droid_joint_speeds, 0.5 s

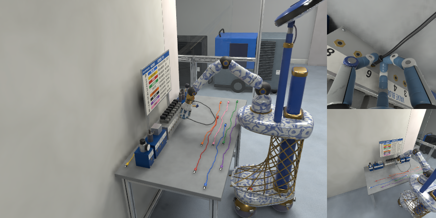R joints -3 49 15 90 -35 27 -60, 645 117 876, 32 0 -95, -17 98 -6, 7, tips 0 -16 146, 8 8 143, -2 8 142. Torso joints 571. Base. Camera 19 1930 1928, 36 -82 -45, -93 -37 -7

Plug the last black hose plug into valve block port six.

[0.00, 0.02, 0.01, -0.04, 0.00, 0.02, -0.01, 0.81, 0.000, 0.000, 0.000, 0.000, 0.000, 0.000, 0.000, 0.000, 0.000, 0.000, -0.001, 0.000, 0.001]
